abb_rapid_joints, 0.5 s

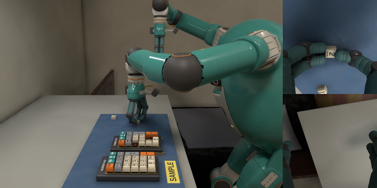R joints 125 69 -67 119 116 -98 -8, 392 -133 221, 0 0 -100, 0 100 0, 126, tips 0 -75 146, 12 74 147, -12 74 147. L joints 85 68 -58 116 -95 92 139, 457 202 18, 0 1 -100, 30 95 0, 12, tips 0 16 129, 12 -13 131, -12 -13 130. Torso joints 402. Camera 337 1071 349, 11 -96 -25, -99 -12 -1
T_ROB_R: MoveAbsJ [124.7,68.9,-67.1,119.1,115.9,-97.9,-8.5], vmax, fine, tool0;
T_ROB_R: g_MoveTo 126.1;
T_ROB_R: Set_thumb [0.0,-74.9,145.6];
T_ROB_R: Set_index [11.5,73.6,146.7];
T_ROB_R: Set_middle [-11.5,73.6,146.7];
T_ROB_L: MoveAbsJ [85.2,67.7,-57.7,115.5,-95.4,92.0,138.6], vmax, fine, tool0;
T_ROB_L: g_MoveTo 11.6;
T_ROB_L: Set_thumb [0.0,15.8,129.3];
T_ROB_L: Set_index [11.5,-12.8,130.6];
T_ROB_L: Set_middle [-11.5,-12.9,130.5];
Set_torso [402.4];

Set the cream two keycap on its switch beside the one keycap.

T_ROB_R: MoveAbsJ [124.9,68.9,-67.1,119.1,116.0,-98.0,-8.4], vmax, fine, tool0;
T_ROB_L: MoveAbsJ [86.3,78.3,-54.6,119.4,-88.3,92.5,118.2], vmax, fine, tool0;
T_ROB_L: g_MoveTo 0.0;
T_ROB_L: Set_thumb [0.0,12.0,127.3];
T_ROB_L: Set_index [11.5,-9.7,129.7];
T_ROB_L: Set_middle [-11.5,-9.8,129.5];
